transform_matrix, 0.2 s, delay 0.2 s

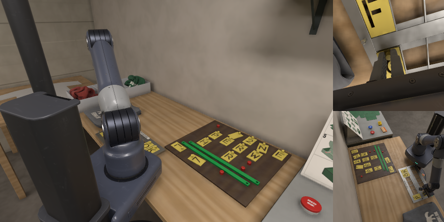R 359 349 34, 1 0 -100, -40 -92 0, 11. Base. Camera -352 -372 625, 80 40 -45, 44 -90 -1
matrix: 0.916 -0.402 0.006 0.359 -0.402 -0.916 -0.004 0.349 0.007 0.001 -1.000 0.034; gripper: 0.011
base: 0.000 0.000 0.000

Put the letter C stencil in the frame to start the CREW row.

matrix: 0.915 -0.403 0.013 0.360 -0.403 -0.915 -0.001 0.345 0.013 -0.005 -1.000 0.029; gripper: 0.007
